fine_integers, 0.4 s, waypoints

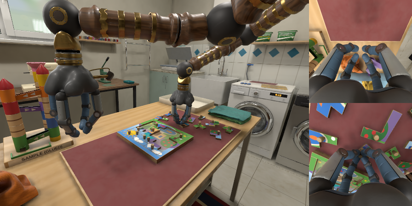R 555 -278 41, 0 0 -100, -92 38 0, 10, tips 0 -15 179, 15 0 180, 0 14 180, -14 0 180. L 657 246 181, 0 0 -100, -84 -54 0, 22, tips 0 20 179, 21 0 179, 0 -21 179, -21 0 179. Camera 261 460 388, 51 -80 -30, -84 -54 3
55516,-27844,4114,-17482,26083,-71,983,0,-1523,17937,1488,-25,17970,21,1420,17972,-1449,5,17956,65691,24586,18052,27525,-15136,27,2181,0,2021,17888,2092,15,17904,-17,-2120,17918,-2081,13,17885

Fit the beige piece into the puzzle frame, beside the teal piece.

55460,-27844,5401,-17634,26016,-111,0,0,-499,17310,-215,-6,16986,19,-320,16916,148,27,16958,65692,24616,18066,27428,-15309,-14,2121,0,1990,17846,2149,15,17888,-17,-2143,17885,-2091,14,17883
